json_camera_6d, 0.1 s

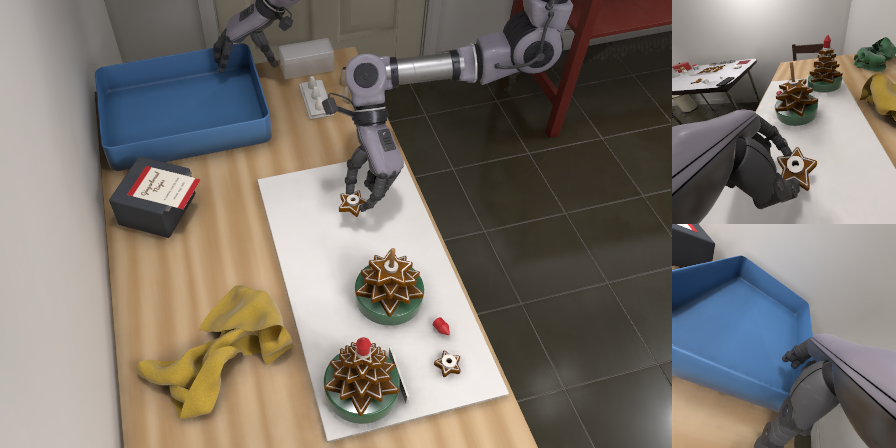R -197 -357 1581, 1 63 78, -100 5 -3, 96, tips 15 -12 123, 26 105 124, 5 106 125, -16 106 122, -40 102 103. L 44 -49 1314, -34 75 57, -65 -62 43, 17, tips 14 -23 124, 22 -68 125, 5 -43 69, -11 -40 61, -27 -37 56. Base. Camera 1062, -1 -63 -78
{"right": {"position": [-0.197, -0.357, 1.581], "rotation": [0.055, 0.779, -0.625, -0.998, 0.048, -0.028], "gripper": 0.096, "thumb": [0.015, -0.012, 0.123], "index": [0.026, 0.105, 0.124], "middle": [0.005, 0.106, 0.125], "ring": [-0.016, 0.106, 0.122], "little": [-0.040, 0.102, 0.103]}, "left": {"position": [0.044, -0.049, 1.314], "rotation": [-0.677, 0.222, -0.702, -0.652, -0.624, 0.431], "gripper": 0.017, "thumb": [0.014, -0.023, 0.124], "index": [0.022, -0.068, 0.125], "middle": [0.005, -0.043, 0.069], "ring": [-0.011, -0.040, 0.061], "little": [-0.027, -0.037, 0.056]}, "base": [0.000, 0.000, 0.000]}

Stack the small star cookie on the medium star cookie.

{"right": {"position": [-0.196, -0.356, 1.581], "rotation": [0.054, 0.779, -0.625, -0.999, 0.047, -0.028], "gripper": 0.096, "thumb": [0.015, -0.012, 0.123], "index": [0.026, 0.105, 0.124], "middle": [0.005, 0.106, 0.125], "ring": [-0.016, 0.106, 0.122], "little": [-0.040, 0.102, 0.103]}, "left": {"position": [0.054, -0.048, 1.261], "rotation": [-0.716, 0.185, -0.673, -0.599, -0.657, 0.457], "gripper": 0.003, "thumb": [0.017, -0.029, 0.123], "index": [0.022, -0.062, 0.124], "middle": [0.005, -0.043, 0.066], "ring": [-0.011, -0.040, 0.060], "little": [-0.027, -0.037, 0.054]}, "base": [0.000, 0.000, 0.000]}
